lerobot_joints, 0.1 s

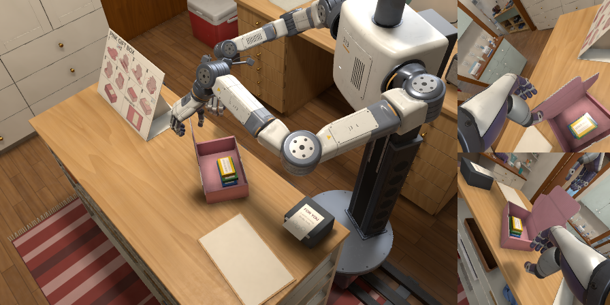R joints -2 53 -5 106 91 -56 -50, 468 -289 976, 14 21 -97, 54 80 26, 34, tips 15 23 124, 21 71 125, 4 72 125, -12 72 122, -27 74 109. L joints 80 5 -70 77 51 -86 52, 620 -80 1159, -8 1 -100, -97 24 8, 40, tips 15 -19 124, 21 -75 125, 4 -74 125, -12 -75 122, -28 -77 109. Torso joints 830. Base. Camera 732 832 2092, -15 -62 -77, -95 32 -7
{"right_j1.pos": -1.5, "right_j2.pos": 53.4, "right_j3.pos": -5.1, "right_j4.pos": 106.4, "right_j5.pos": 90.6, "right_j6.pos": -56.3, "right_j7.pos": -50.5, "right_grip.pos": 35, "right_thumb_x.pos": 15.4, "right_thumb_y.pos": 22.7, "right_thumb_z.pos": 124.1, "right_index_x.pos": 21.1, "right_index_y.pos": 71.0, "right_index_z.pos": 124.9, "right_middle_x.pos": 3.8, "right_middle_y.pos": 71.6, "right_middle_z.pos": 124.9, "right_ring_x.pos": -12.5, "right_ring_y.pos": 71.5, "right_ring_z.pos": 121.6, "right_little_x.pos": -27.2, "right_little_y.pos": 73.8, "right_little_z.pos": 109.4, "left_j1.pos": 80.3, "left_j2.pos": 5.4, "left_j3.pos": -70.5, "left_j4.pos": 77.3, "left_j5.pos": 50.5, "left_j6.pos": -85.6, "left_j7.pos": 52.2, "left_grip.pos": 42, "left_thumb_x.pos": 14.9, "left_thumb_y.pos": -19.3, "left_thumb_z.pos": 124.1, "left_index_x.pos": 21.1, "left_index_y.pos": -74.6, "left_index_z.pos": 125.4, "left_middle_x.pos": 3.7, "left_middle_y.pos": -74.0, "left_middle_z.pos": 125.1, "left_ring_x.pos": -12.2, "left_ring_y.pos": -75.3, "left_ring_z.pos": 121.7, "left_little_x.pos": -27.6, "left_little_y.pos": -77.0, "left_little_z.pos": 109.2, "t1.pos": 830.0, "forward.pos": 0.0, "left.pos": 0.0, "turn_left.pos": 0.0}

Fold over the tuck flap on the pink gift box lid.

{"right_j1.pos": -1.5, "right_j2.pos": 53.4, "right_j3.pos": -5.1, "right_j4.pos": 106.5, "right_j5.pos": 90.6, "right_j6.pos": -56.3, "right_j7.pos": -50.4, "right_grip.pos": 35, "right_thumb_x.pos": 15.4, "right_thumb_y.pos": 22.7, "right_thumb_z.pos": 124.1, "right_index_x.pos": 21.0, "right_index_y.pos": 70.6, "right_index_z.pos": 124.8, "right_middle_x.pos": 4.2, "right_middle_y.pos": 71.2, "right_middle_z.pos": 124.9, "right_ring_x.pos": -12.6, "right_ring_y.pos": 71.4, "right_ring_z.pos": 121.7, "right_little_x.pos": -27.1, "right_little_y.pos": 73.8, "right_little_z.pos": 109.4, "left_j1.pos": 79.5, "left_j2.pos": 6.3, "left_j3.pos": -72.1, "left_j4.pos": 79.0, "left_j5.pos": 49.5, "left_j6.pos": -83.8, "left_j7.pos": 53.3, "left_grip.pos": 42, "left_thumb_x.pos": 15.1, "left_thumb_y.pos": -18.9, "left_thumb_z.pos": 123.9, "left_index_x.pos": 21.1, "left_index_y.pos": -74.0, "left_index_z.pos": 126.1, "left_middle_x.pos": 3.7, "left_middle_y.pos": -74.7, "left_middle_z.pos": 125.4, "left_ring_x.pos": -12.2, "left_ring_y.pos": -75.4, "left_ring_z.pos": 121.7, "left_little_x.pos": -27.6, "left_little_y.pos": -76.9, "left_little_z.pos": 109.2, "t1.pos": 829.7, "forward.pos": 0.1, "left.pos": 0.1, "turn_left.pos": 0.0}
